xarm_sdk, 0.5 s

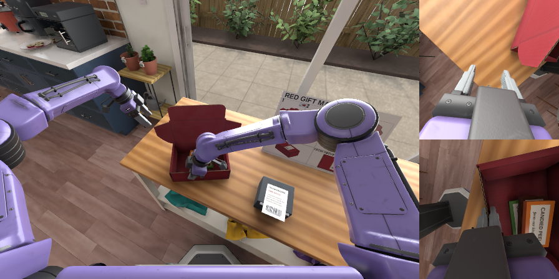R 427 76 51, -2 34 -94, 100 5 0, 7. L 641 279 175, 9 -36 -93, -98 -21 -1, 60. Base. Head 0 50. Camera 127 0 644, 64 0 -77, 0 -100 0
right.set_servo_cartesian([427.3, 75.5, 50.8, -179.8, -19.9, 93.1])
right.set_gripper_position(62)
left.set_servo_cartesian([640.6, 278.7, 175.3, -179.1, -21.7, -78.2])
left.set_gripper_position(543)
base.move(0.0, 0.0, 0.0)
head.move(0.0, 50.1)

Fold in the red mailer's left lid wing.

right.set_servo_cartesian([434.7, 81.7, 43.5, -180.1, -20.1, 90.6])
right.set_gripper_position(0)
left.set_servo_cartesian([640.9, 278.5, 174.9, -179.2, -21.7, -78.2])
base.move(0.2, 0.0, 0.0)
head.move(0.2, 50.0)
